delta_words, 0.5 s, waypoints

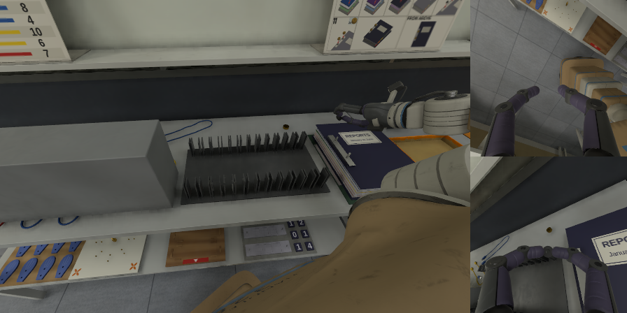R 331 311 478, -35 52 78, 85 53 2, 11, tips 0 -15 130, 0 13 131. L -503 256 -91, 0 100 0, 80 0 60, 30, tips 0 24 146, 0 -23 147. Base. Head -37 46. Camera 480, 0 72 69, 100 0 0

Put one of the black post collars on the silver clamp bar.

R right 23 down 47 near 16 tipnear 6 ccw 5 tipright 26 close 11t500503498i500495497 L right 0 open 1i500500500 B500500500 E501500
